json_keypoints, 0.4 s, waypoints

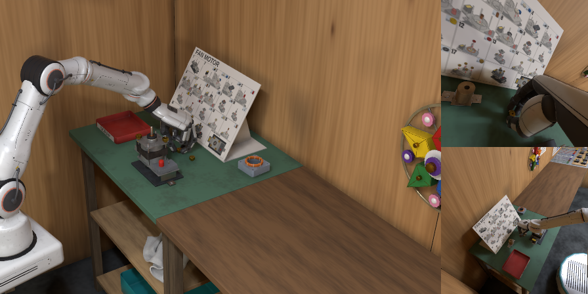R 758 33 21, 3 -2 -100, 77 -64 4, 10, tips 22 50 176, 34 82 178, 8 81 178, -15 61 80, -31 59 72. Camera -600 -1577 1217, 61 62 -49, 72 -69 2
{"arm": {"points": [754.2, 35.8, 141.3, 746.3, 43.1, 20.8, 769.7, 23.7, 21.9], "thumb": [21.7, 50.0, 175.7], "index": [33.8, 82.3, 177.9], "middle": [8.4, 81.1, 177.5], "ring": [-14.7, 60.9, 79.7], "little": [-31.1, 59.4, 72.2]}}

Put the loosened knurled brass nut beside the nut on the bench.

{"arm": {"points": [754.7, 36.8, 154.8, 743.4, 46.8, 34.1, 773.4, 21.9, 35.6], "thumb": [21.7, 44.5, 175.9], "index": [33.9, 87.2, 177.8], "middle": [8.4, 85.9, 177.4], "ring": [-14.3, 60.7, 80.0], "little": [-30.3, 59.3, 72.2]}}
